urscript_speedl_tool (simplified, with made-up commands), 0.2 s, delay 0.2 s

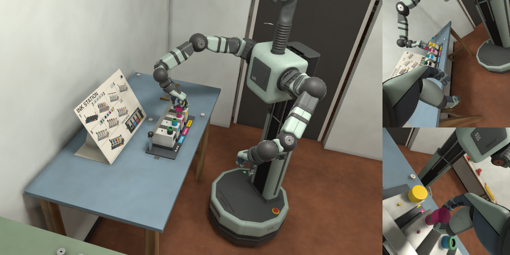R 1 896 1380, 0 100 0, 100 0 -10, 31, tips 12 17 105, 19 61 105, 5 61 105, -9 36 47. L 267 853 905, 0 100 0, 41 0 -91, 39, tips 13 -14 105, 20 -65 105, 5 -65 105, -8 -34 56. Base. Camera 1864, 4 59 80, 100 -7 0

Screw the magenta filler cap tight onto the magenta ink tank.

right: speedl(in_tool([-0.001, -0.002, 0.032, 0.00, 0.00, 0.00]), a=5)
right: rq_move(203)
right: set_thumb([-0.001, -0.005, 0.000])
right: set_index([0.000, 0.000, 0.000])
right: set_middle([0.000, 0.005, 0.000])
right: set_ring([0.000, 0.000, 0.000])
left: speedl(in_tool([0.000, 0.000, 0.000, 0.00, 0.00, 0.00]), a=5)
left: rq_move(134)
left: set_thumb([0.000, 0.000, 0.000])
left: set_index([0.000, 0.000, 0.000])
left: set_middle([0.000, 0.000, 0.000])
left: set_ring([0.000, 0.000, 0.000])
set_base([0.000, 0.000, 0.00])
